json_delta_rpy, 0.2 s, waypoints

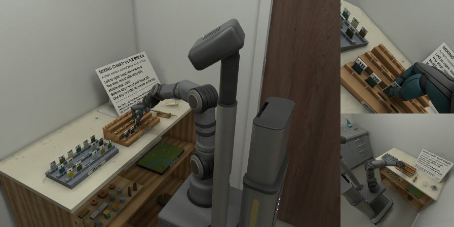R 488 -130 880, 14 2 -99, 99 1 14, 0, tips 12 35 104, 17 43 105, 3 43 105. Base. Camera -280 794 1535, 47 -75 -46, -86 -51 -3

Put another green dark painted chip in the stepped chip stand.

{"arm": {"position": {"x": -0.1, "y": -0.5, "z": -9.1}, "rotation": {"roll": 0.5, "pitch": -0.5, "yaw": 0.3}, "thumb": {"thumb_x": 5.4, "thumb_y": 32.3, "thumb_z": -19.8}, "index": {"index_x": -1.8, "index_y": -23.1, "index_z": -13.2}, "middle": {"middle_x": 1.6, "middle_y": -12.7, "middle_z": -7.6}}}
